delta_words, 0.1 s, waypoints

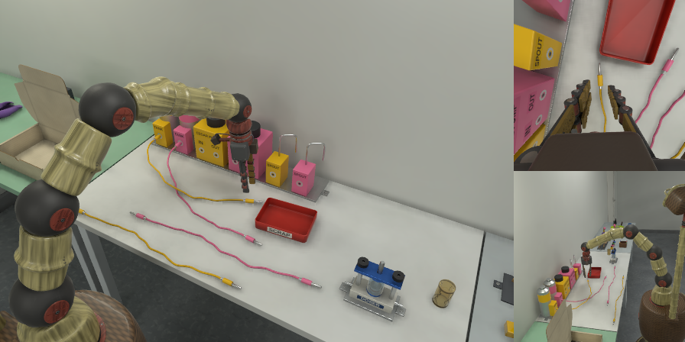R -35 869 1019, 8 100 -1, -15 0 -99, 33. Base. Camera 954, 0 63 78, 100 0 0

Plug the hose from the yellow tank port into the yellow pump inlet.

R left 8 down 50 tipaway 0 B500500500
